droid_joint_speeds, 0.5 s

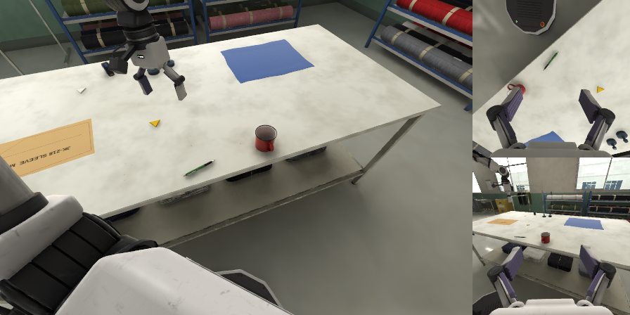R joints 161 74 105 24 -52 63, 513 -366 337, 41 91 -7, 91 -41 2, 96. L joints 168 31 109 -28 -63 11, 448 380 345, -4 -11 -99, -7 99 -10, 96. Torso joints 718. Camera 120 28 671, 54 25 -80, 41 -91 0

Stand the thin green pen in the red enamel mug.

[0.01, 0.01, 0.00, -0.02, 0.00, 0.01, 0.00, -0.32, 0.39, -0.11, 0.47, 0.10, 0.27, 0.00, 0.000]
